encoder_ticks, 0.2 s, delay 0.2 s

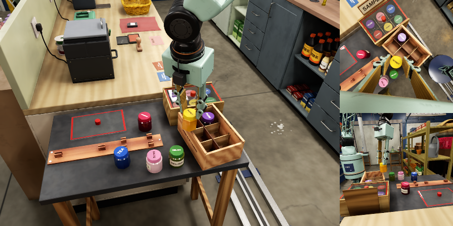R joints -46 40 99 -21 42 105, 650 517 192, 18 -15 -97, -70 -72 -2, 47. Torso joints 164. Base. Camera 7 737 740, 75 -17 -64, -22 -98 0
1530,2502,3169,1813,2529,3247,47,164,0,0,2048

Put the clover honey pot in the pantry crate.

1554,2496,3196,1805,2534,3309,37,164,0,0,2048
